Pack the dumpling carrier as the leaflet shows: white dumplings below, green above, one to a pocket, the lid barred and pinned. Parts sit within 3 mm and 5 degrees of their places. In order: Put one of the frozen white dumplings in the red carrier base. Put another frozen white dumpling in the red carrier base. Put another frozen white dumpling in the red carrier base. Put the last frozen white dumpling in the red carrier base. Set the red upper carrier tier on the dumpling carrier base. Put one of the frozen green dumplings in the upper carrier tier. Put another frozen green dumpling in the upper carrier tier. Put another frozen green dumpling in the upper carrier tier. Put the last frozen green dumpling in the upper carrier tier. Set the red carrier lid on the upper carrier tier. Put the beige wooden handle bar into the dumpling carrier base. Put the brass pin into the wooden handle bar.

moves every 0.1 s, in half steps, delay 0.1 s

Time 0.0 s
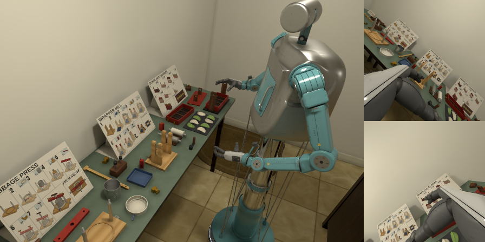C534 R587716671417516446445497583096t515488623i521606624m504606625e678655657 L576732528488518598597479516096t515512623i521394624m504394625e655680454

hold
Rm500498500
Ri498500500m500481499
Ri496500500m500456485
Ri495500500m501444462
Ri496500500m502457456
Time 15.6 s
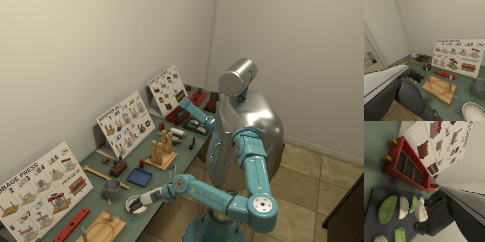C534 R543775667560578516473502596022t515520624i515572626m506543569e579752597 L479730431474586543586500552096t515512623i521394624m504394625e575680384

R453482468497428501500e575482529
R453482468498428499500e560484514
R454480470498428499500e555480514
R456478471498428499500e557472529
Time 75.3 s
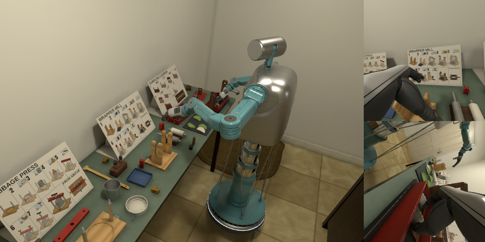C534 R593787739448584515453486413025t515519625i515575625m507543574e686720730 L505730585497586550600500506096t515512623i521394624m504394625e568680499

R500502496
R500500496
hold
hold
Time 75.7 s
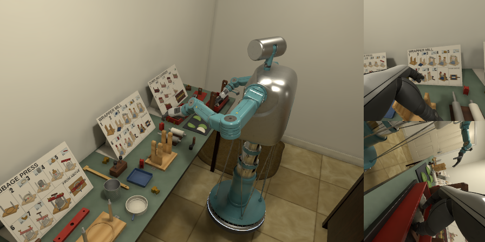C534 R593787738448584515453486413025t515519625i515575625m507543574e687719729 L505730585497586550600500506096t515512623i521394624m504394625e568680499

hold
R501482503
R500462504t500497500i500502500
R496438504
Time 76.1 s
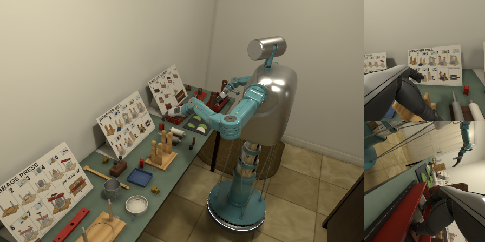C534 R593786739448584515453486413025t515519625i515575625m507543574e687719730 L505730585497586550600500506096t515512623i521394624m504394625e568680499

R487422504e505446530
R470408503
R453404496
R443408480
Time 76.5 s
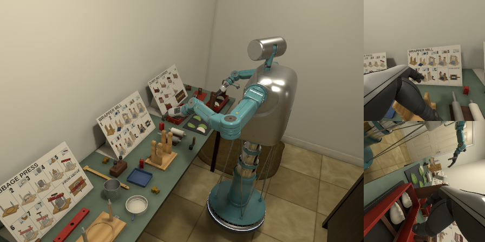C534 R589767739448584515453487413029t514516625i515577625m506543574e687707737 L505730585497586550600500506096t515512623i521394624m504394625e568680499

R438416462
R436432439500502500500
R438452422502502501500
R444474407504504502500
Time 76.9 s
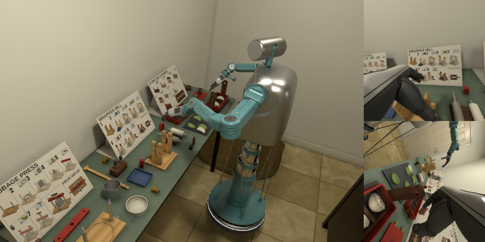C534 R578753732448584516452487413029t514516625i515577625m507543574e681705739 L505730585497586550600500506096t515512623i521394624m504394625e568680499

R451490397504504500500t501500500
R460504393504504500500
R465516391506506501500
R471526392506506501500
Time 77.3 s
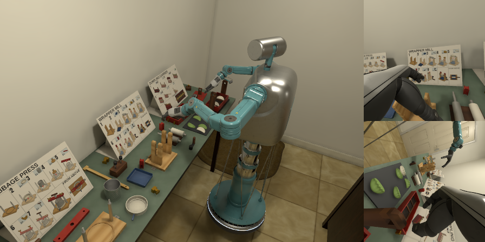C534 R567750711449583520450490414029t515516625i515577625m506543574e671713738 L505730585497586550600500506096t515512623i521394624m504394625e568680499

R478534393505506503500
R481540394508506502500
R485546396508506502500
R487550400508506502500
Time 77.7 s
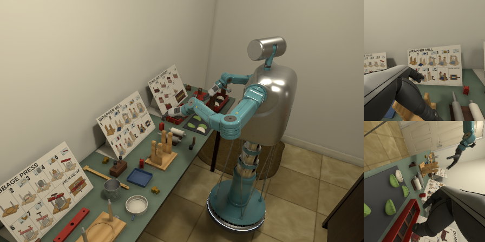C534 R562757688449582526446494416029t515516625i515577625m506543574e660729728 L505730585497586550600500506096t515512623i521394624m504394625e568680499

R491556402506506501500
R495560403506506501500
R496564406506506501500
R496568413506504501500
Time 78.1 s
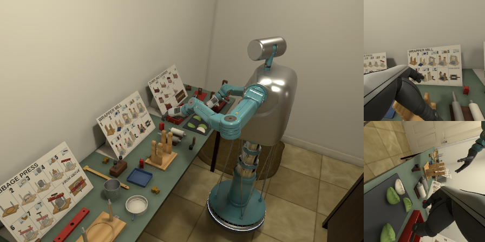C534 R559770665450580533442498418029t515516625i515577625m506543574e654746705 L505730585497586550600500506096t515512623i521394624m504394625e568680499

R497568425504502500500
R499560444
R498546463502500501500
R498524481
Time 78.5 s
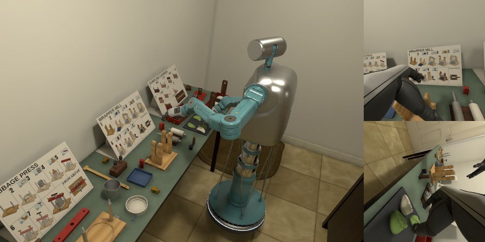C534 R559783651451579536441500419029t515516625i515577625m506543574e654751692 L505730585497586550600500506096t515512623i521394624m504394625e568680499

hold
hold
hold
R499500502
hold
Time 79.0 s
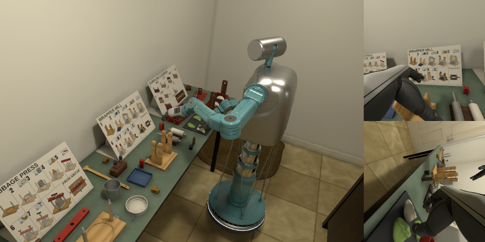C534 R558785649450579537441500419029t515516625i515577625m506543574e654751692 L505730585497586550600500506096t515512623i521394624m504394625e568680499

hold
R499500502
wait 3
R501514498
R501526498
R501528498
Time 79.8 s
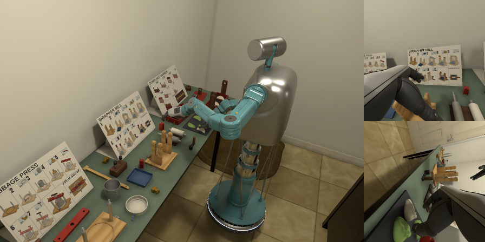C534 R558786650450579537441500419029t515516625i515577625m506543574e654751692 L505730585497586550600500506096t515512623i521394624m504394625e568680499

R501522498
R501518498
R500518500
R500518500500502500500
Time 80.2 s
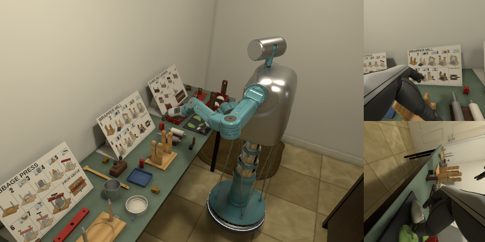C534 R558791649450579537441500419029t515516625i515577625m506543574e655751691 L505730585497586550600500506096t515512623i521394624m504394625e568680499

R500516500
R500510500
hold
Rt501500500i501501500
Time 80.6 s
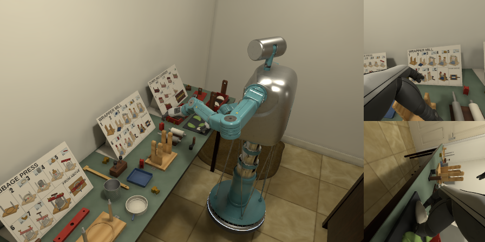C534 R558794649451579537440500420029t514516624i514577625m506543574e656751690 L505730585497586550600500506096t515512623i521394624m504394625e568680499

hold
Rt502500500
hold
hold
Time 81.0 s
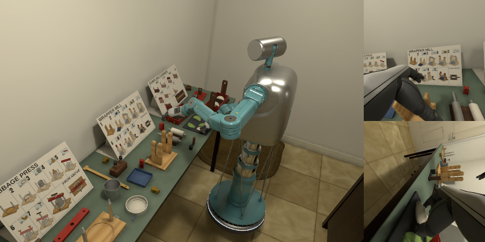C534 R558794649450579537440500420029t514516624i515578625m506543574e656752690 L505730585497586550600500506096t515512623i521394624m504394625e568680499

R501502503t501503500i500498500
Rt501505500i500496500
hold
Rt501505500i500495500
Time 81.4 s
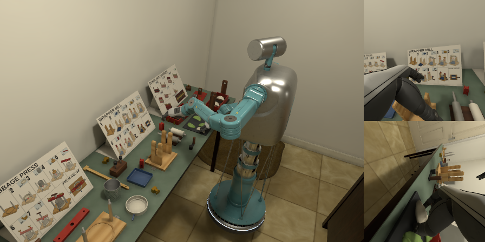C534 R558794649451579537440500420025t514519624i515575625m506543574e656751690 L505730585497586550600500506096t515512623i521394624m504394625e568680499

Rt501504500i500496500
R500502500t501504500i500495500
Rt501502500i501498500
Rt501504499i501497499m500500498
Rt501505499i501495499m500500497
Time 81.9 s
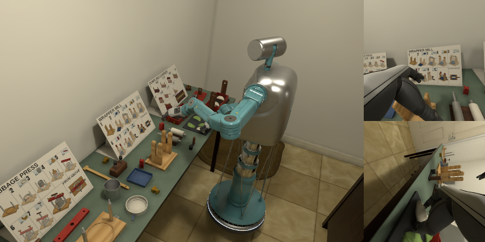C534 R558794649451579537440500420023t514520625i515573625m507543573e655751690 L505730585497586550600500506096t515512623i521394624m504394625e568680499

Rm500500497
Rm500500497
R502494501
R501482503
R501464503
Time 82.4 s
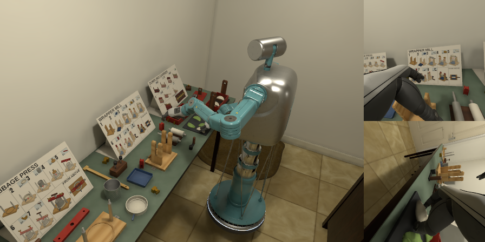C534 R559793649451579537440500420022t514521624i515573625m507543570e656751690 L505730585497586550600500506096t515512623i521394624m504394625e568680499

R504454509
R521456529
R541468552
R560480568
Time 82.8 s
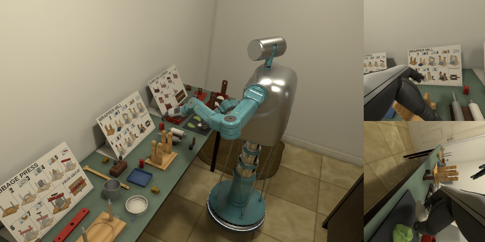C534 R560785652451579537440500420022t515521624i515573625m507543569e657750694 L505730585497586550600500506096t515512623i521394624m504394625e568680499

R572486576
R573490581501498498500
R572492585504496497500
R568492588507494495500
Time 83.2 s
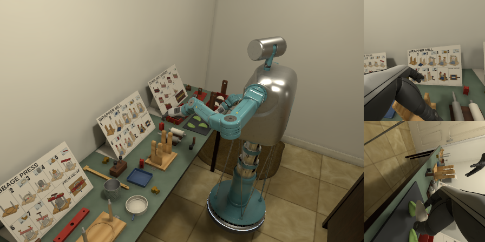C534 R575782667451579537441501419022t515521624i515573625m507543569e671743709 L505730585497586550600500506096t515512623i521394624m504394625e568680499

R565492589511492492500
R559492592513492491500
R555492595513490491500
R549490598513490491500
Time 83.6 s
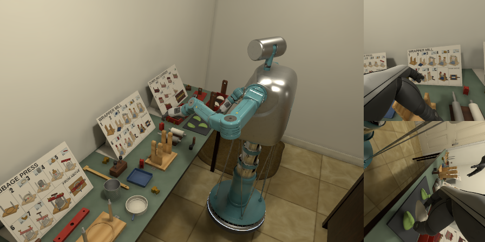C534 R590779689453578540446510416022t515521624i515573625m507543569e685721730 L505730585497586550600500506096t515512623i521394624m504394625e568680499

R540488603515490492500
R535488605515490492500
R530490606513490493500
R522490607510492494500
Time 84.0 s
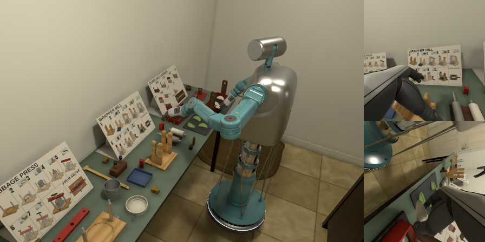C534 R599777711454577544454522414022t515521624i515573625m507543569e688698739 L505730585497586550600500506096t515512623i521394624m504394625e568680499

R515490608510494494500
R509490603
R504494596
R499500596
